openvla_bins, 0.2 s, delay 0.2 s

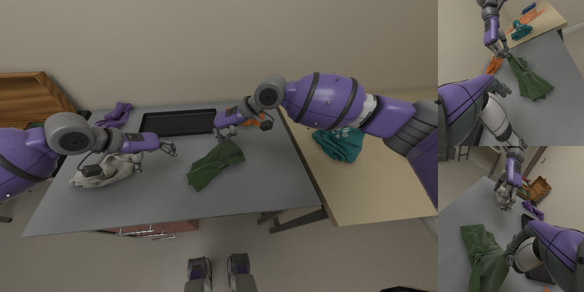R 21 -23 517, 0 58 82, -99 -14 10, 0, tips 17 46 121, 23 56 126, 6 52 123, -10 43 56. L -202 48 479, 0 58 82, -82 47 -33, 96, tips 15 12 123, 23 -104 125, 6 -106 125, -10 -40 67. Base. Head -5 55. Camera 1342, 0 -57 -82

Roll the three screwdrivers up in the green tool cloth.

123 124 118 129 127 141 0 128 128 128 128 128 128 128 128 128 128 128 128 128 128 128 128 128 128 255 128 128 128 128 128 128 128 128 128 128 128 128 128 128 128 128 128
